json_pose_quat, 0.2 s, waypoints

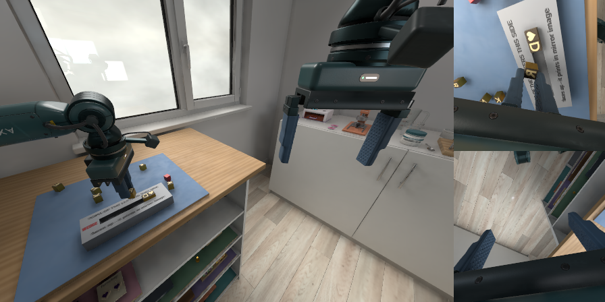R 327 -132 243, 0 0 -100, 0 100 0, 110. L 400 282 83, 10 10 -99, -95 -28 -12, 17. Base. Camera 120 5 358, 88 5 -48, 6 -100 0
{"right": {"position": [0.327, -0.132, 0.243], "rotation": [0.000, 0.000, 1.000, 0.001], "gripper": 0.110}, "left": {"position": [0.400, 0.282, 0.083], "rotation": [0.070, -0.799, 0.598, -0.011], "gripper": 0.017}, "base": [0.000, 0.000, 0.000]}

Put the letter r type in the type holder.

{"left": {"position": [0.395, 0.272, 0.081], "rotation": [0.077, -0.894, 0.440, -0.026], "gripper": 0.009}}
